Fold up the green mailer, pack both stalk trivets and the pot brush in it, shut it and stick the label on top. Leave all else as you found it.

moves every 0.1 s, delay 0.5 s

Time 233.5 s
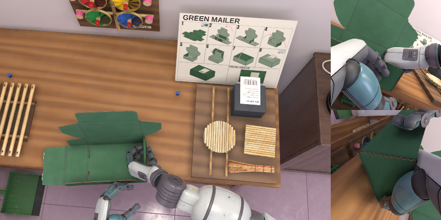C571 R476812316507562579401513498008t518546653i529571654m506576653e601777230 L466807272580542544536524410051t521478653i530406655m506407655e415818115

R500495501485499502500t501492500i501509500m500508501 L470497478500501500500
R499487500490500501500t501489500i501513500m500511502 L457496477499502500500m500504501
R499478498496501501500t501490500i500511500m500510501 L452496483499502499500m500508501
R499473495501502504500t501493500i500505500m500506501 L451496489498502499500
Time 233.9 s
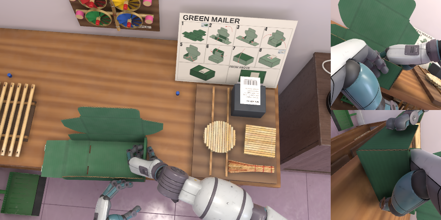C571 R476812316504574567400508497011t519544653i529572654m506577653e602769236 L466807272580542543536524410073t521487653i530396655m505392654e415818115

R500470494503504507500t501497500m500502500 L451497491498502500500e434459493
R499467492504505510500i500499500m500499500 L451496491498503500500m500502500e433452495
R496466491505506511500m500498500 L450497492498503500500e435447497
R488473492504506509500m500497500 L450498496498504501500e457462500
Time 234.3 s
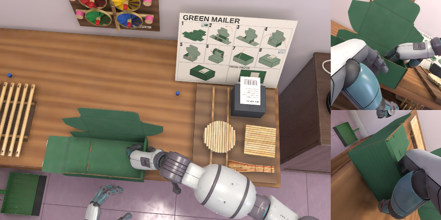C571 R476810316502584553400506495026t520537653i530581654m506585654e601765239 L455806265580543543536524410076t521488653i530396655m506388654e401811108

R480482494503504506500m500497500 L451499502498506501500e478481503
R472493497502502503500m500497500 L451499507497508501500e488493510
R469503499 L450498510497509501500
R474520499 L451499513497509502500
